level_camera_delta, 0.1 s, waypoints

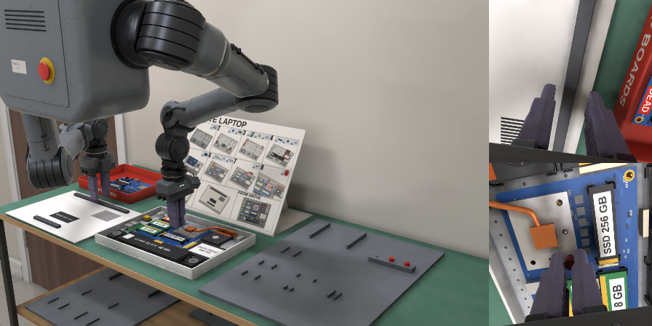R -192 625 1488, 0 100 0, -61 0 -79, 10. L -454 628 1730, -1 100 0, 64 0 77, 32. Base. Camera 671, -1 30 95, 100 2 0

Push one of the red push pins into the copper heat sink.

R500510501500500500490 L500500500499501499500 B500501500
